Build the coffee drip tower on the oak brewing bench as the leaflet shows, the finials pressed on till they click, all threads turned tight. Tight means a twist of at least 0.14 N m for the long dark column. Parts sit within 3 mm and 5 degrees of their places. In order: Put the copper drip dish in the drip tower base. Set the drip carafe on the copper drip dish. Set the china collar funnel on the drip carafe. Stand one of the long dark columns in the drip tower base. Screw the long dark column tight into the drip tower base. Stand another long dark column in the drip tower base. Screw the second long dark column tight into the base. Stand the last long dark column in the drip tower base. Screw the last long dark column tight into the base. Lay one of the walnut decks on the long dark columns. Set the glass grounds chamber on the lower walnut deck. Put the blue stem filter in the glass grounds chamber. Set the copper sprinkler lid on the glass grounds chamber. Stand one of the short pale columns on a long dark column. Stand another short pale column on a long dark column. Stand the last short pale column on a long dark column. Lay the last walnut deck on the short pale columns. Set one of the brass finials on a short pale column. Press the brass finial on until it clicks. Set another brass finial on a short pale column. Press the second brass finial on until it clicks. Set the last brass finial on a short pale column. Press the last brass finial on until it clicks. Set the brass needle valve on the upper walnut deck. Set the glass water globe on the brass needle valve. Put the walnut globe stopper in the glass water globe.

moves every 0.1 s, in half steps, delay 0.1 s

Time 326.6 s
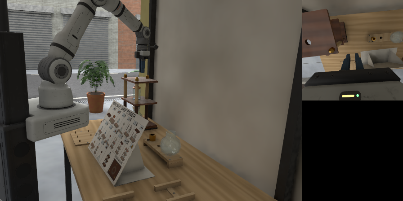C513 R489546626501600501544500410019e432448564

R523598441
R524598442
R524596442
R524596442
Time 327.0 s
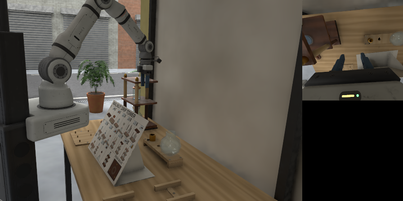C513 R494566614501600500544500410055e439451564

R524596442500502500500
R524596442
R524596442
R524596442
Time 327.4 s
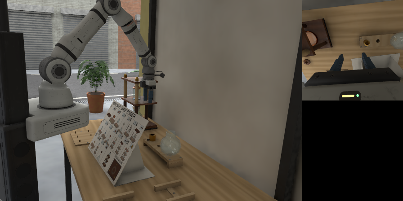C513 R499586603500600500543500410058e450458565

R524596442
R524596442
R522590445
R518578452
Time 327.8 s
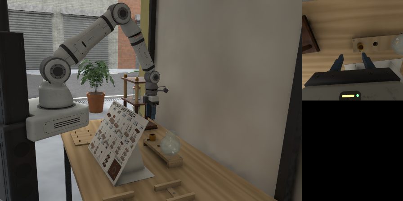C513 R505606591500600500543500410058e462469565

R515558465
R510538476
R505518489
R500506496
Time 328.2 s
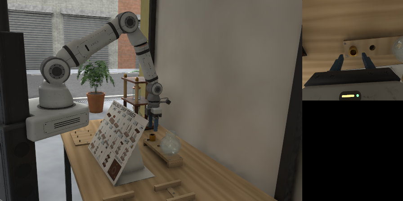C513 R508619583501600500543500410058e471478563

hold
hold
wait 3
R500510500
R499524502
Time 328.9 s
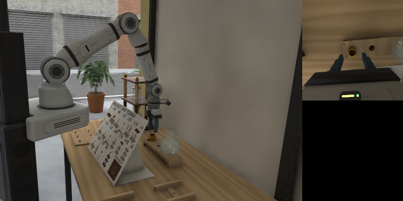C513 R508620582501600500543500410058e471478563

R499540502
R499546502
R497542501
R498532499
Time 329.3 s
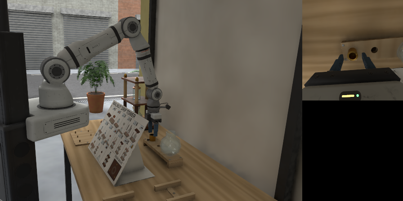C513 R508627583501600500543500410058e473483565

R500516500
hold
hold
R500500500500500500469
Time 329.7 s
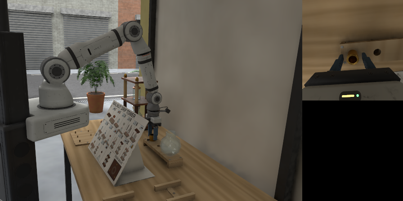C513 R508631583501600500543500410058e475487566

hold
hold
hold
hold
hold
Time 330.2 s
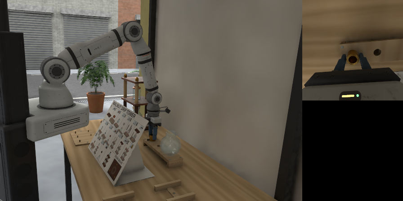C513 R508631583501600500543500410037e475487566

hold
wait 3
R500480500
R500460500
R497430508
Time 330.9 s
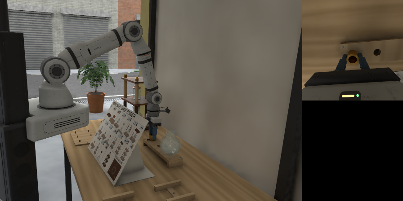C513 R508629583501600500543500410036e474484565

R492410516
R489400536
R484404552
R481408561
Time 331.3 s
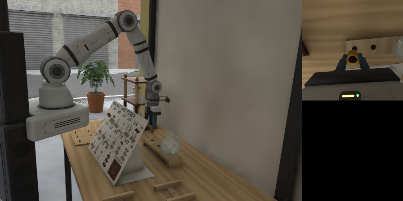C513 R506611588501600500543500410036e464471565

R480408563500498500500
R481406564
R483406562
R483406562
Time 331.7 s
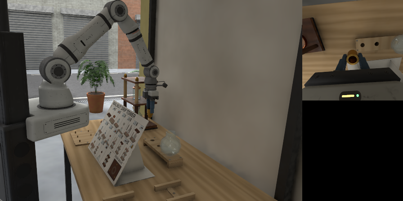C513 R503595599501600500544499410036e455463566

R481408561502498501500
R481406564
R481406564
R481406564
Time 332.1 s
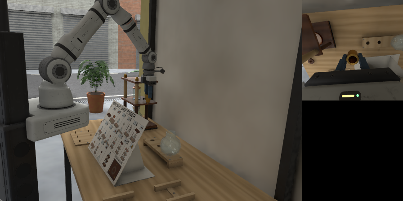C513 R499575612501600500545500411036e445456566

R481408561500498500500
R481408561
R481408564
R480412570
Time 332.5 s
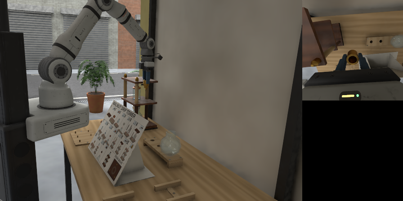C513 R495556625501600500545500411036e438452567

R480418574500498500500
R476434584
R471454595
R468474605500498500500
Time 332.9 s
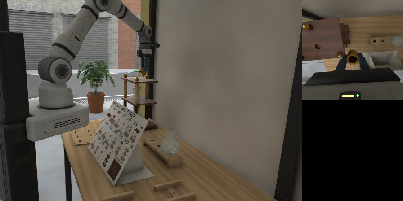C513 R490540640501600500546500411036e434453571

R467488606
R467500606502498501500
R470512601
R476534584
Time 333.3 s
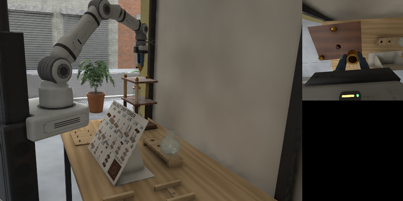C513 R484536662501600500547500412036e434462584

R481552561
R489552533
R496538514
R499520502
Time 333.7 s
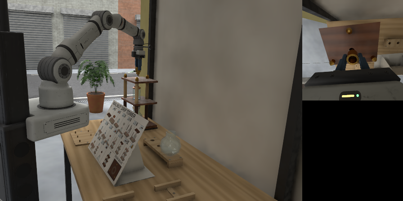C513 R480546676500600500547500412036e435474595

hold
hold
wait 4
R497498498
R493500496
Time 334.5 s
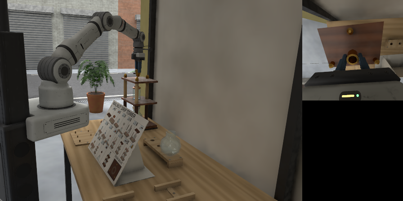C513 R480548676500600501547500412036e435474595

R490504496
R493508496
R497510498
R498510499
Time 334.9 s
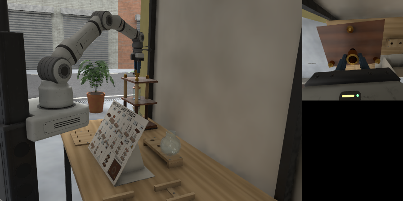C513 R478549675500600501547500412036e435473595

R500510500
R500510500
R501510498
R499510497
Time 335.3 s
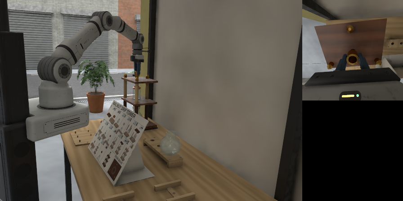C513 R478552675500600501547500412036e435473595

R498510499
R500510500
R500510500
R501510498
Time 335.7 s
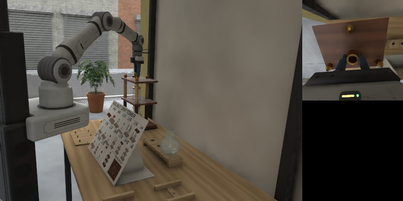C513 R478555675500600501547500412036e435474596

R498510499
R498510499
R500508500
hold
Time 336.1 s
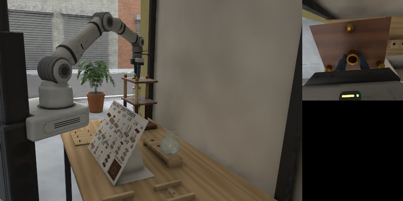C513 R478556675500600501547500412036e435474596

R500498500
hold
hold
hold
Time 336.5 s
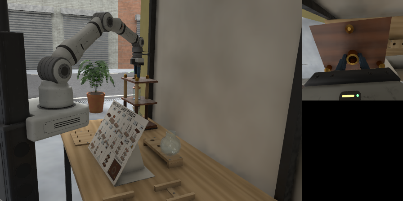C513 R478556675500600501547500412036e435474596

hold
hold
R500500500500500500516
hold
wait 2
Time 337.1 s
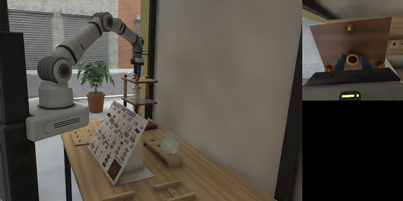C513 R478557675500600501547500412052e435474596

hold
hold
R499480497
R500458496
R504428486
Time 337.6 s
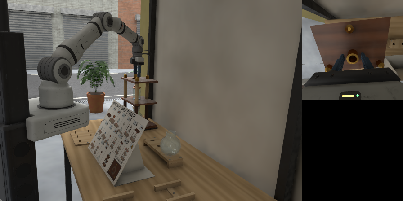C513 R478554675500600500547500412052e435474596

R511414471
R523426441
R532454414500498500524
R538492397
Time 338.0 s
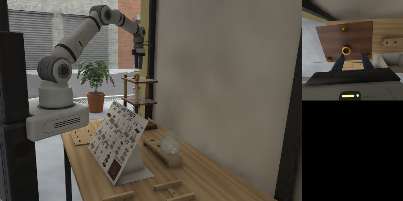C513 R481540667501600501547500412052e434467590

R539520395
R538536397
R538538397
R537538396
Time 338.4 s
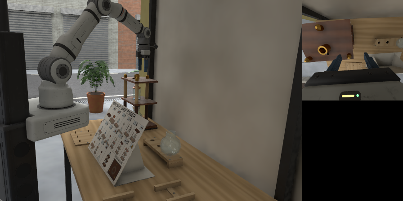C513 R491545643501600501548501412076e436455574

R537540396
R537544398
R539546399
R538548401
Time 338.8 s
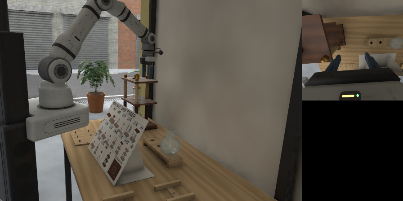C513 R497553624500600501548501412076e438452567

R536548400
R536548400
R536548400
R536548400
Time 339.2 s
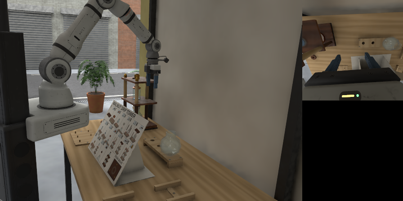C513 R505563604500600501548501412076e442451559

R536548400
R536548400
R538548401
R538548401
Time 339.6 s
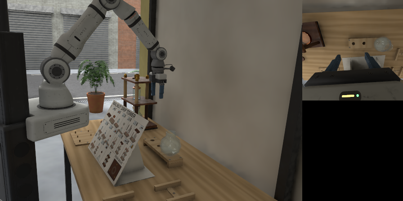C513 R513573583501600501548501412076e449452552

R538548401
R536548400
R536548400
R536548400
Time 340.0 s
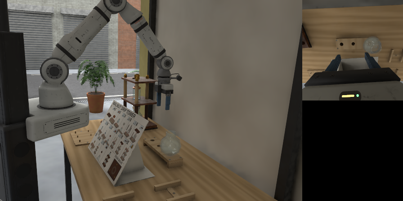C513 R520583563501600501548500412076e458456545

R537550403
R534550411
R529548424
R520540444
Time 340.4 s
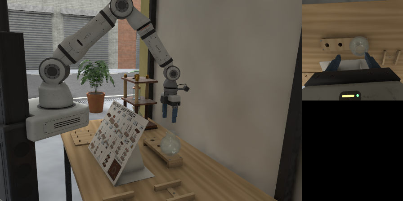C513 R528594542501600501548500412076e469464534

R511530467
R507516485
hold
hold
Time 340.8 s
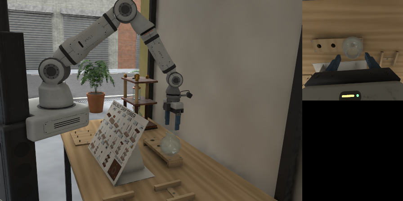C513 R530599537501600500548500412076e472467531

hold
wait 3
R497510501
R496522500
R496536500
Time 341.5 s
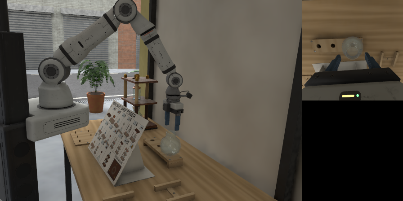C513 R529601537501600500548500412076e473468532

R498544499
R498540499
R500530500
R500516500
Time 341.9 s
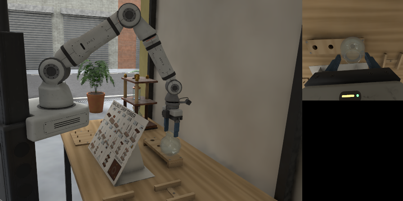C513 R529608537501600500548500412076e476472532

hold
hold
R500498500500500500466
hold
